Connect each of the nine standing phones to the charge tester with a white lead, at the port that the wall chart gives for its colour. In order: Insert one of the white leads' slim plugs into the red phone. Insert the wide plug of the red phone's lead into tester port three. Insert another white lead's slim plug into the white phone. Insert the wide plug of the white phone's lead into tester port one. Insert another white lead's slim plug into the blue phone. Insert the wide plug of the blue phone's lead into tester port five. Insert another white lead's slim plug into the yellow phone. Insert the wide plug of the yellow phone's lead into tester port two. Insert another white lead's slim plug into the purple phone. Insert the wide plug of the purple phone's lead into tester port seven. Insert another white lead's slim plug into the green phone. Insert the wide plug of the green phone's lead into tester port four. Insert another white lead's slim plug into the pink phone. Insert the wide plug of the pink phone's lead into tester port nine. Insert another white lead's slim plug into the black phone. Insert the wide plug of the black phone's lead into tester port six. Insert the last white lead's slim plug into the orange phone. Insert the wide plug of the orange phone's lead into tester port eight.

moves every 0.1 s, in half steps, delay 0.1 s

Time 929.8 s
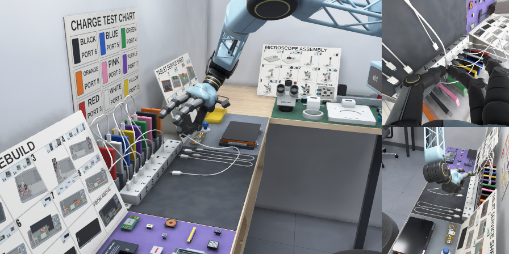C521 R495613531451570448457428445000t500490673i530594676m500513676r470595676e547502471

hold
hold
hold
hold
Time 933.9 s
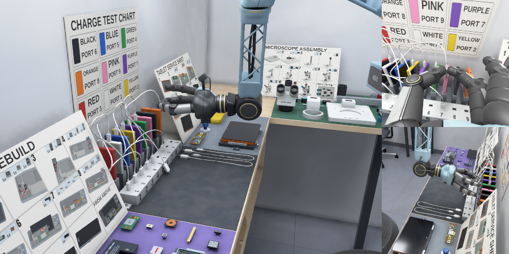C521 R478593537403507522522498598000t500490674i530594676m500513676r470595676e552477493

R454502508493524513500
R427500518
R427500521
R446498514
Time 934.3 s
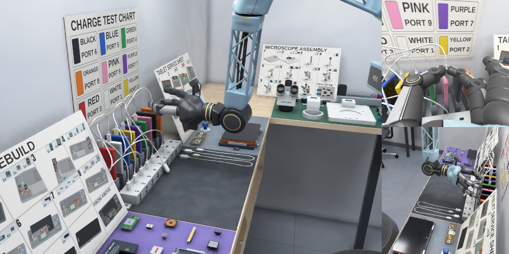C521 R469594539408500539539506592000t500490674i530594676m500513676r470595676e550481492

R465498508
R478500506
R490500503
hold
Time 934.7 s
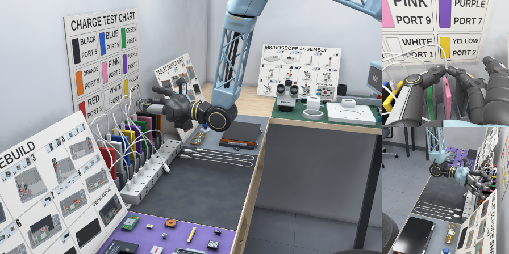C521 R460594542408500539539506592000t500490674i530594676m500513676r470595676e549483494

R500498500
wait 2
Ri500497500r500497500
hold
Ri500497500r500496501
Ri500495501r500494501
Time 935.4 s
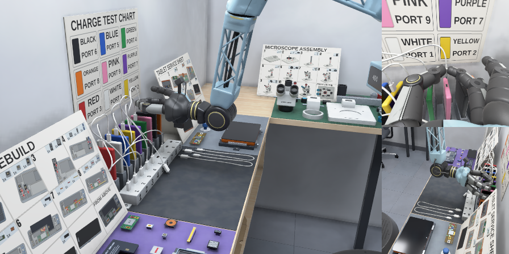C521 R460593542408500539539506592000t500490674i530591676m500513676r470592676e549483494

Ri500494501
Ri500494501r500495501
Ri500494501r500494501
hold
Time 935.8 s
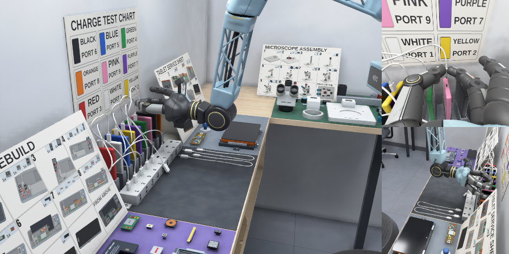C521 R460593542408500539539506592000t500490674i530585678m500513676r470586677e549483494

hold
Ri500494500r500495500
R500500500r500495500
Ri500495500r500495500
Ri500495500r500495500
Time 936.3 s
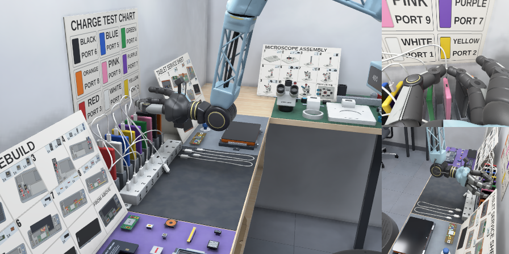C521 R460593542408500539539506592000t500490674i530578678m500513676r470578678e549483494

Rr500496500
hold
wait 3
R501510502500498504500
R501520502499494510500
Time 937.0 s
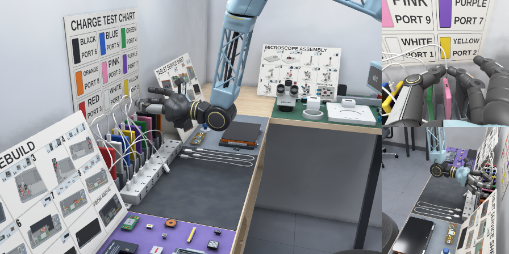C521 R460593542408500539539506592000t500490674i530573678m500513676r470573678e549483494

R502524503500492512500
R504520502500492512500
R504512502
R501506502
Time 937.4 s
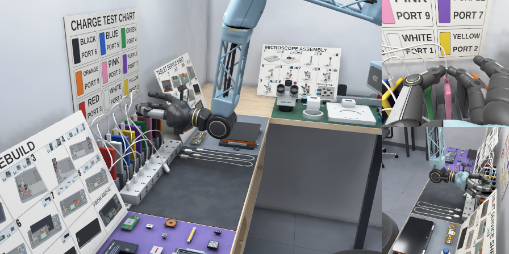C521 R460598542406493535534509594000t500490674i530573678m500513676r470573678e546491496

hold
hold
hold
R504502500502494499500
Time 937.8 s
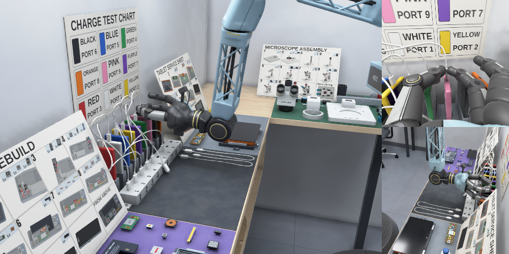C521 R461598542406492534533509594000t500490674i530573678m500513676r470573678e546492496

R508506498504490495500
R504508500
hold
R498502501
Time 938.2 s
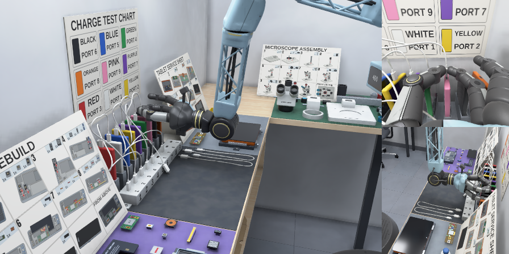C521 R461600542405494530529507595000t500490674i530573678m500513676r470573678e546493497

hold
R501500502
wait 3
R498502501
R498504501
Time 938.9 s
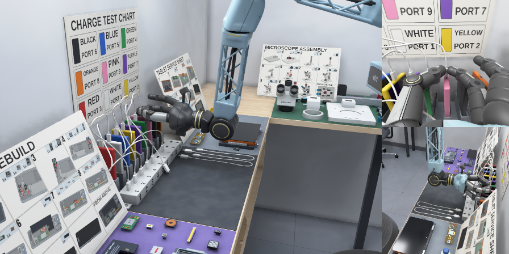C521 R461600542405494530529507595000t500490674i530573678m500513676r470573678e546493497

R497504502
R497502502
R498502501
R498502501
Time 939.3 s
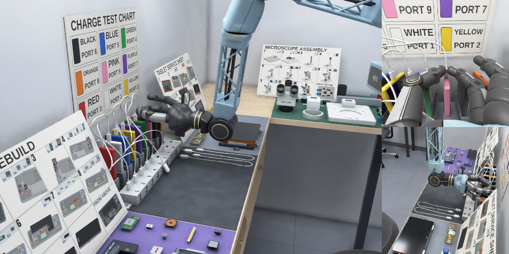C521 R461600542405494530529507595000t500490674i530573678m500513676r470573678e545494497

hold
R498502501
R500504500
hold
R500506500
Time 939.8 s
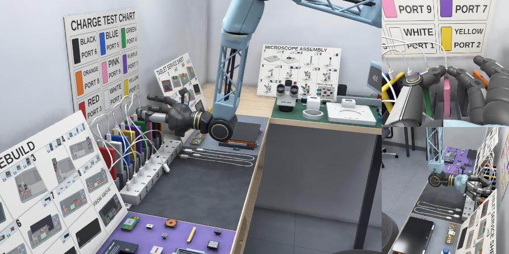C521 R460600542405494530529507595000t500490674i530573678m500513676r470573678e545494497

R502508499
hold
hold
hold
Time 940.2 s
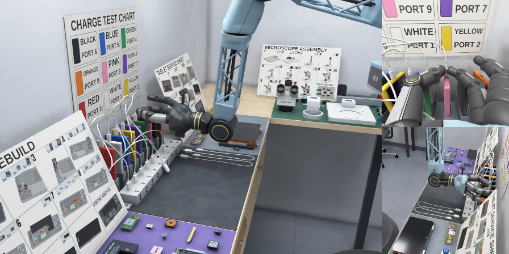C521 R461601542405493530529507595000t500490674i530573678m500513676r470573678e545494497

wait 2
R500510500
R500514500
R500516500
R500516500
R500516500
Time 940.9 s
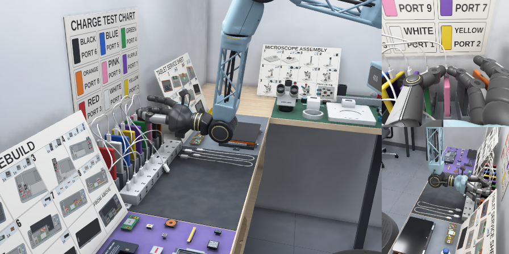C521 R461601542405493530529507595000t500490674i530573678m500513676r470573678e545495497

R500514500
hold
R500512500
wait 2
R500506500
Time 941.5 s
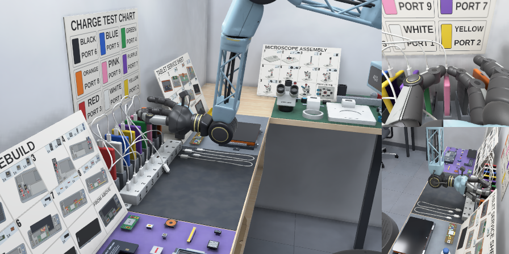C521 R461602542405493530529507595000t500490674i530573678m500513676r470573678e545496497

R500500500
hold
hold
hold
hold
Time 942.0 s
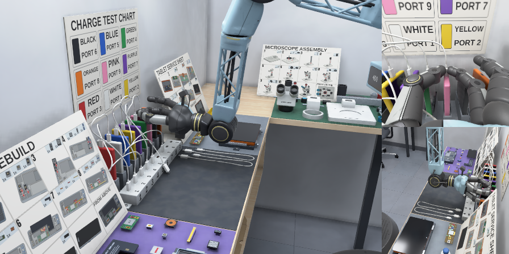C521 R461602542405493530529507595000t500490674i530573678m500513676r470573678e545495498

hold
Rt500493500m500507499
Rt500489500m500506499
Rt500488500m500506499
Rm500508500
Rt500501500m500509501
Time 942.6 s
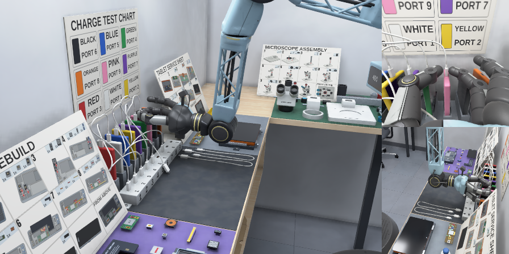C521 R460602542405494530529507595014t500481674i530573678m500518675r470573678e545495498

Rt500505500m500508502
Rt500507500m500504503
Rm500497502
Rm500494501
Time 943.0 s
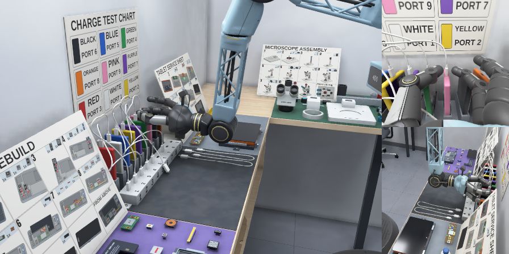C521 R461602542405494530529507595018t500484674i530573678m500525678r470573678e545495497

Rm500491500
R500500500m500489498
Rm500490496
R502500499m500495497
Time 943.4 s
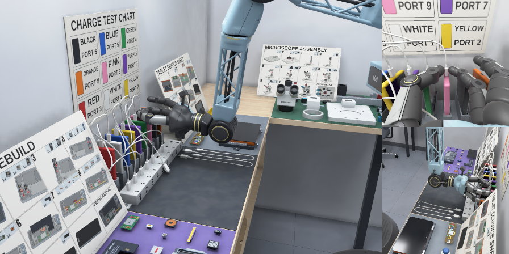C521 R461602542405494530530507595006t500486674i530573678m500515677r470573678e545495497

R510498497m500502498r500500499
R519498494t500501500m500507499
R534496490m500507499
R546494488m500506501
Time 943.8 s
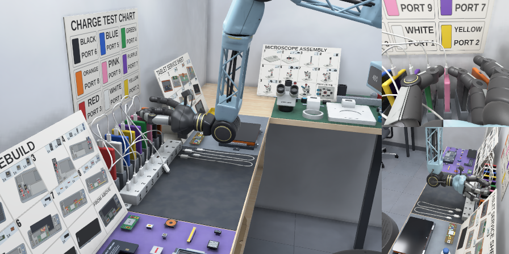C521 R464602541405494530529507595008t500486674i530573678m500517675r470572678e545494497

R556490485t500499501m500501502r500500501
R557488484t500498501m500499502e500488488
R537492488t500497501m500498502
Rt500498501
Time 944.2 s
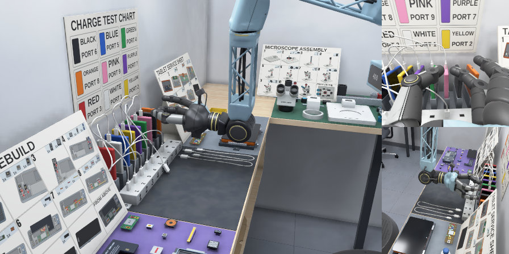C521 R475600538405494530529507595011t500486675i530573678m500520677r470573678e546491496

Rt500498501
hold
hold
hold
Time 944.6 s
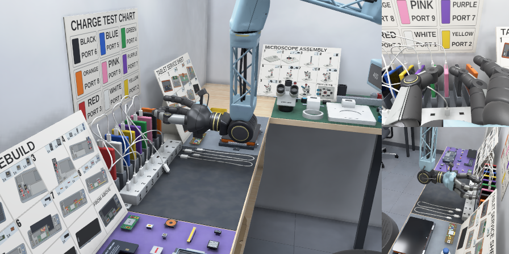C521 R475600538405494530529507595012t500484676i530573678m500519678r470572678e546491495

R518498495497500486500t500495500i500528494r500529493
R537496488493500472500t500492500i500548482m500504500r500548482
R550492483491502468500t500491500i500540484m500505500r500540484
R553498479490504466500i500524486r500524486
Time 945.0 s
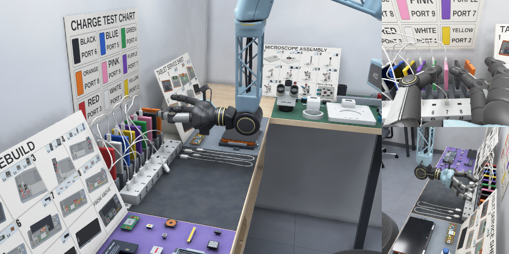C521 R481600536405507530530506595018t500479676i530607669m500520678r470607669e548484495

R559504474490506466500i500511492r500509493e539418483
R567506469490508466500i500507494r500506496e539426476
R575512462492510470500r500504497
R577520457494512473500r500503498
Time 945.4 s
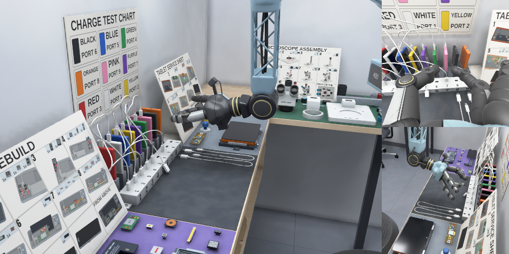C521 R494601531411531533536505593026t500474676i530623658m500524678r470622659e556467491

R576530452496512477500
R574536451496508481500
R565546456496498481500e499512473
R551554464496488481500e490522487
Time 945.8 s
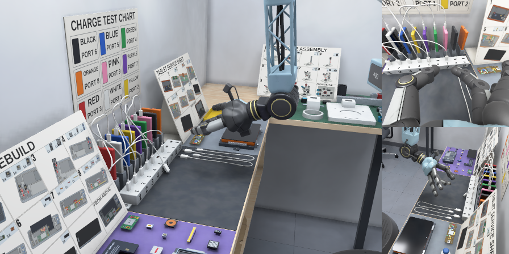C521 R511608520419545537542502591027t500474676i530624657m500524678r470625657e559462485

R529550479497478483500e486518512
R512538493496474484500e490508531
R503520501496482489500e497498527
hold
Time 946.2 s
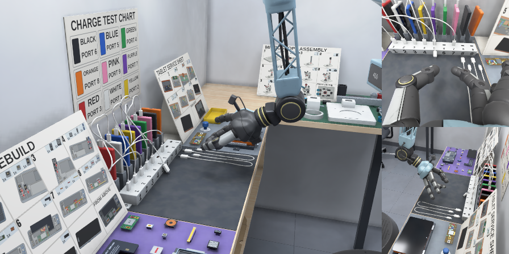C521 R516618516420555524529500596027t500474676i530624657m500524678r470624657e557466486

hold
hold
hold
R491506484
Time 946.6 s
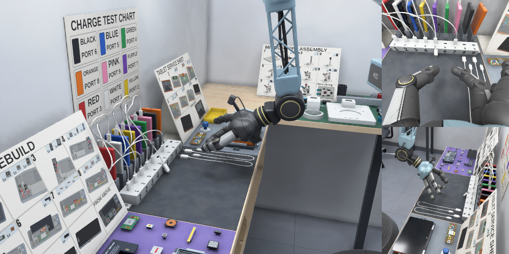C521 R516618516420556523527500596027t500474676i530624657m500524678r470624657e557466487

R484512468
R481514458
R479514459
R480514461
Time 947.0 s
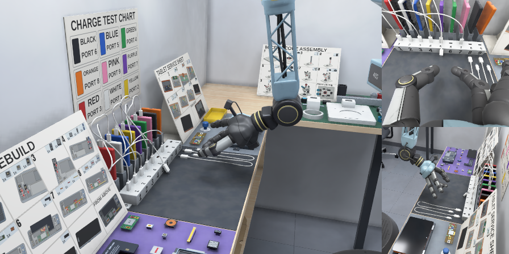C521 R513620510420556523527500596027t500474676i530624657m500524678r470624657e557467484

R482512464
R489506476
hold
R500500500
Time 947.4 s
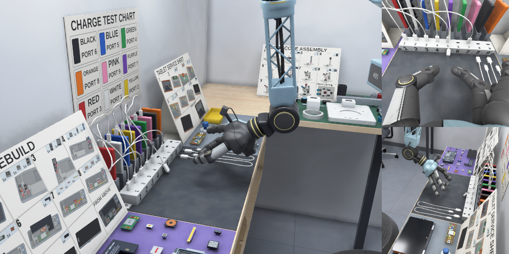C521 R510623503420556523527500596027t500474676i530624657m500524678r470624657e557469479

hold
hold
R474500510
R448502522e498502513
R436504529
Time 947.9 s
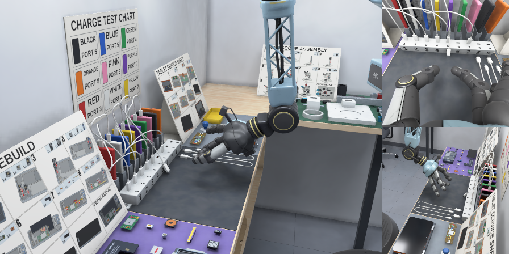C521 R508623504420556523527500596027t500474676i530624657m500524678r470624657e556469480

R437502526
R438502528
R440502527
R439502526
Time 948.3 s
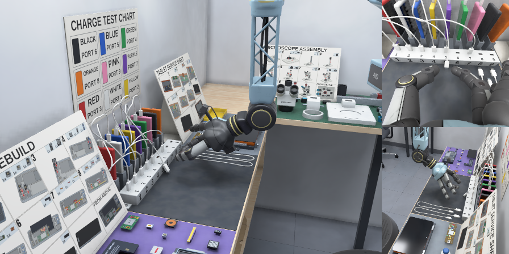C521 R494623510420556523527500596027t500474676i530624657m500524678r470624657e555470484

R442502524e493508513
R465502515
hold
R501498502
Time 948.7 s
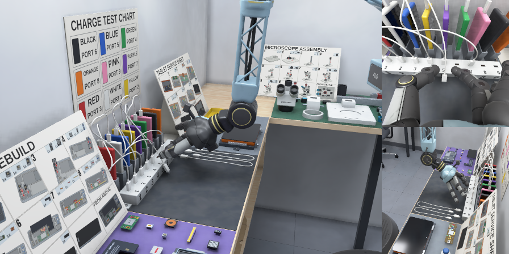C521 R483624515420556522527500596027t500474676i530624657m500524678r470624657e554471488

hold
hold
hold
R484510504
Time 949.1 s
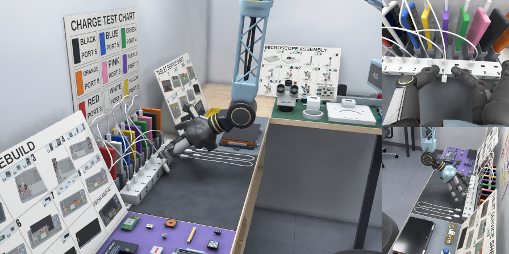C521 R483624515420556523527500596027t500474676i530624657m500524678r470624657e554471488

R469522511
R472520511
R487510505
R496502500
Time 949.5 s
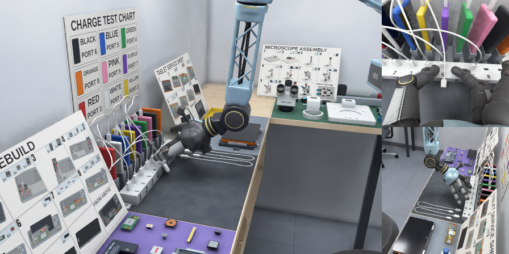C521 R478627517420556523527500596027t500474676i530624657m500524678r470624657e552475489

hold
hold
hold
Rt500510500m500493501
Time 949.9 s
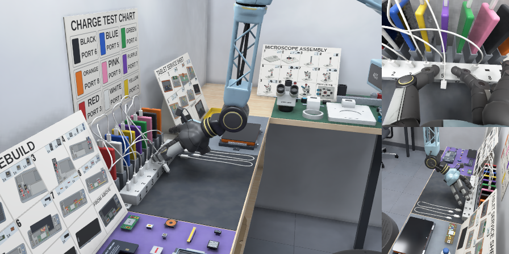C521 R477628517420556523527500596027t500474676i530624657m500524678r470624657e552476489

Rt500514500
Rt500514499m500492500
Rm500490498
Rm500491498
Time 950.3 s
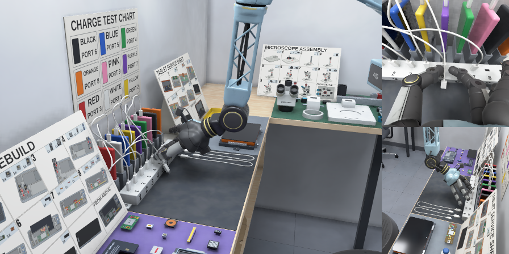C521 R477628517420556523527500596007t500486675i530624657m500517678r470624657e552476489

hold
Rm500496499
hold
hold
R509484500
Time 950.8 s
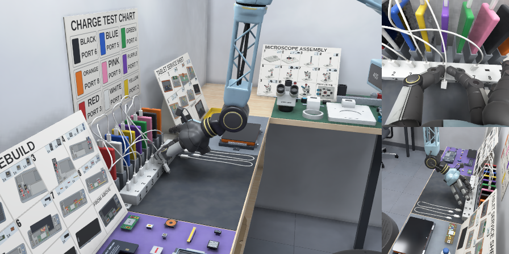C521 R477628517420556523527500596001t500488675i530624657m500512678r470624657e552476489

R517468497
R527464499
R531472501
R533490502
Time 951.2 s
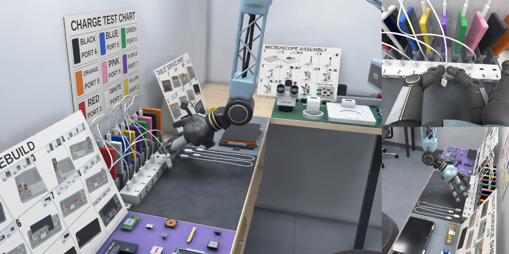C521 R482622516420556523527500596001t500488675i530624657m500512678r470624657e554470490

R531502503
R520506503
Re499504494
hold
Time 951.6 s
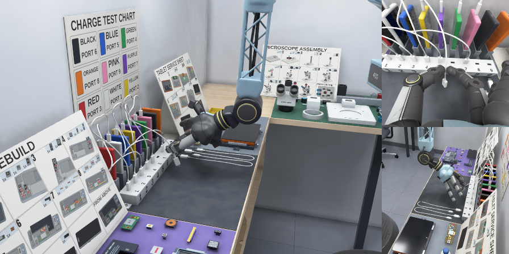C521 R487622517420556523527500596001t500488675i530624657m500512678r470624657e555469490

R500500500
hold
hold
hold
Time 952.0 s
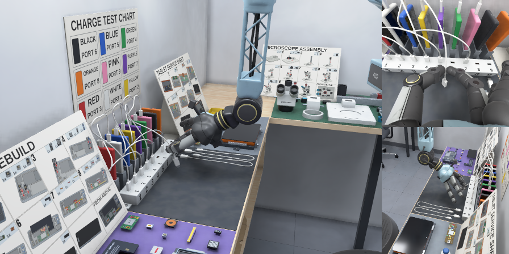C521 R487622517420556523527500596001t500488675i530624657m500512678r470624657e555469489

hold
R501500502
R499506507500496500500
R501512513500490500500
